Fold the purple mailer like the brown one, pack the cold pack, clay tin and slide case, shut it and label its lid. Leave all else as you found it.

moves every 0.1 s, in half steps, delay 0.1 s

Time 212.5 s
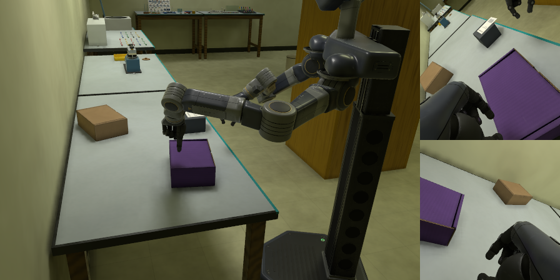C525 R523637602483598488403486520012t515528624i515566626m506544575r490540566l479539559e570625672 L477631530500600500512500401012t515473624i516434625m506457574r490459566l479461560e548587478

hold
hold
hold
hold
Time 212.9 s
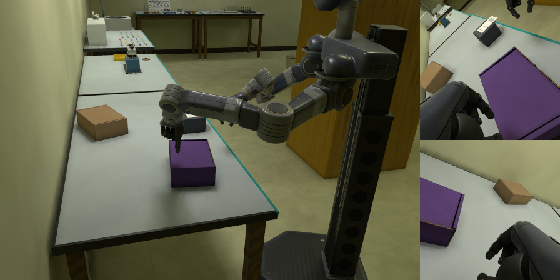C525 R522637602484598488403486520012t515528624i515566626m506544575r490540566l479539559e569625672 L476632529500600500513500401012t515473624i516434625m506457574r490459566l479461560e548587477

hold
hold
hold
hold
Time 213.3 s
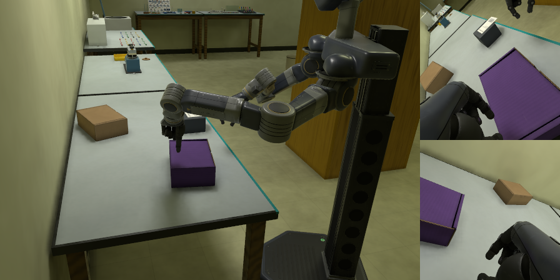C525 R522637602484598488403486520012t515528624i515566626m506544575r490540566l479539559e570625672 L476631529500600500513500401012t515473624i516434625m506457574r490459566l479461560e548587477

R496498544504492507500t500499500i499502500
R487496585506482513500
R485496604507480514500i500501500e612494593
R485496604507480514500e619486582
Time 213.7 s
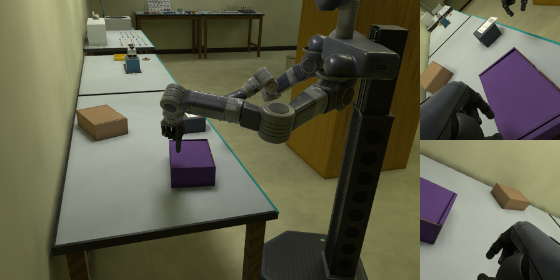C525 R520637613479597490403480511014t515527624i515567626m506544575r490540566l479539559e579625681 L476631529500600500513500401012t515473624i516434625m506457574r490459566l479461560e548587477

R484496601507480514500e622482566
R484496601506480517500e621476551
R484496601506480517500e614468541
R484496601503480516500e600456533
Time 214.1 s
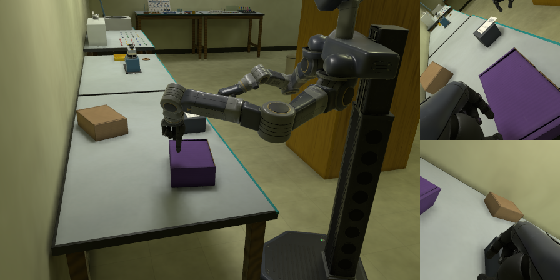C525 R516636636469595491405469495014t515527624i515567626m506544575r490540566l479539559e605621695 L476632529500600500513500401012t515473624i516434625m506457574r490459566l479461560e548587477

R482496601503480516500e584442530
R483498599503482516500e565428530
R486496587501484516500e545420527
R488496576501486515500e527434518
